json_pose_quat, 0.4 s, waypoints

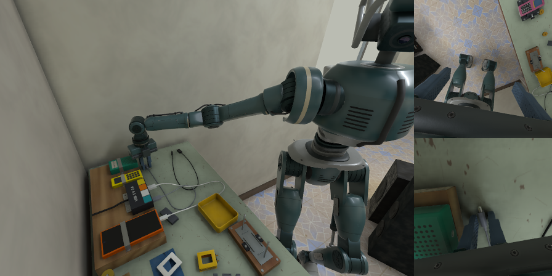R 59 -792 792, -1 0 -100, -72 70 0, 19. L 352 -4 1187, 0 0 -100, 0 -100 0, 110. Base. Camera 686 -413 1343, -85 -13 -51, -16 99 0
{"right": {"position": [0.059, -0.792, 0.792], "rotation": [0.006, 0.390, -0.921, 0.000], "gripper": 0.019}, "left": {"position": [0.352, -0.004, 1.187], "rotation": [0.000, 1.000, 0.000, 0.000], "gripper": 0.110}, "base": [0.000, 0.000, 0.000]}

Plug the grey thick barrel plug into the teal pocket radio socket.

{"right": {"position": [0.060, -0.792, 0.791], "rotation": [0.007, 0.392, -0.920, 0.000], "gripper": 0.000}, "left": {"position": [0.353, -0.004, 1.187]}, "base": [0.000, 0.000, 0.001]}
